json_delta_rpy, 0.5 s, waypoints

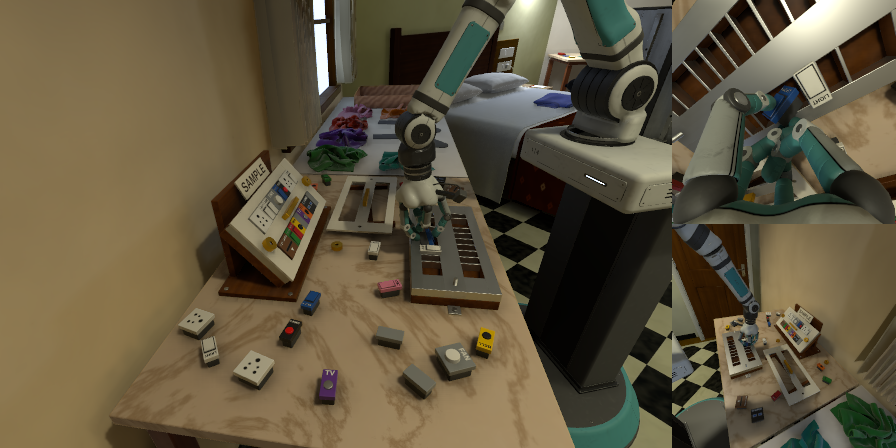R 473 15 840, -13 4 -99, 95 -29 -13, 24, tips 0 -29 147, -20 7 91, 8 12 147, -9 12 147, 14 4 117. Base. Camera 779 684 1294, -13 -85 -51, -98 17 -5

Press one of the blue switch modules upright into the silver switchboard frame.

{"arm": {"position": {"x": 1.1, "y": -0.5, "z": 3.3}, "rotation": {"roll": -0.1, "pitch": -0.1, "yaw": 0.1}, "grip": 0.05, "thumb": {"thumb_x": 0.0, "thumb_y": 8.3, "thumb_z": -3.1}, "index": {"index_x": 0.4, "index_y": -0.5, "index_z": 2.0}, "middle": {"middle_x": -0.3, "middle_y": -0.5, "middle_z": -0.4}, "ring": {"ring_x": 0.7, "ring_y": -2.4, "ring_z": -1.3}, "little": {"little_x": 3.1, "little_y": 0.9, "little_z": -3.8}}}
